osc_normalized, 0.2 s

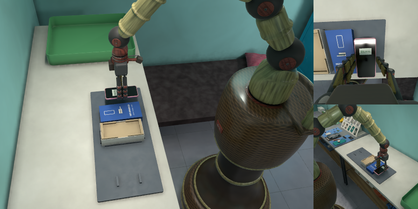R 600 -237 85, 0 0 -100, -2 -100 0, 70. Camera 710 718 1003, -20 -66 -72, -97 22 6

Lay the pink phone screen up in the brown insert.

[0.041, 0.293, 0.127, 0.000, 0.000, 0.000, 0.03]
